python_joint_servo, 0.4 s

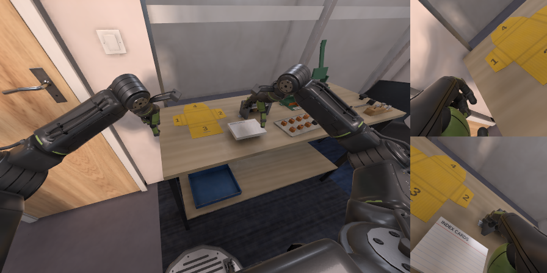R joints 61 63 -39 103 64 -84 29, 521 -360 904, 1 0 -100, 100 0 1, 96, tips 15 -25 116, 21 118 116, 4 120 117, -12 120 113, -28 116 94. L joints 83 21 -68 95 52 -95 61, 546 38 903, -3 0 -100, -100 6 3, 25, tips 16 -18 107, 16 -74 108, 6 -44 74, -10 -40 66, -21 -39 59. Torso joints 271. Base. Camera 102 -24 1245, 70 -20 -68, -27 -96 0
right.servo_j([1.067, 1.107, -0.673, 1.802, 1.109, -1.472, 0.498])
right.gripper.move(0.096)
right.move_thumb(0.015, -0.025, 0.116)
right.move_index(0.021, 0.118, 0.116)
right.move_middle(0.004, 0.120, 0.117)
right.move_ring(-0.012, 0.120, 0.113)
right.move_little(-0.028, 0.116, 0.094)
left.servo_j([1.457, 0.368, -1.182, 1.661, 0.915, -1.654, 1.068])
left.gripper.move(0.025)
left.move_thumb(0.016, -0.018, 0.107)
left.move_index(0.016, -0.074, 0.108)
left.move_middle(0.006, -0.044, 0.074)
left.move_ring(-0.010, -0.040, 0.066)
left.move_little(-0.021, -0.039, 0.059)
torso.move(0.271)
base.move(0.000, 0.000, 0.000)

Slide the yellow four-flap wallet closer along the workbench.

right.servo_j([1.069, 1.106, -0.673, 1.802, 1.110, -1.475, 0.499])
right.move_thumb(0.015, -0.025, 0.115)
right.move_index(0.021, 0.119, 0.115)
right.move_middle(0.004, 0.120, 0.116)
right.move_ring(-0.013, 0.121, 0.114)
right.move_little(-0.029, 0.116, 0.093)
left.servo_j([1.444, 0.144, -1.245, 1.447, 0.845, -1.582, 1.081])
left.gripper.move(0.019)
left.move_thumb(0.016, -0.021, 0.106)
left.move_index(0.017, -0.070, 0.107)
left.move_middle(0.006, -0.044, 0.073)
left.move_ring(-0.010, -0.041, 0.066)
torso.move(0.270)
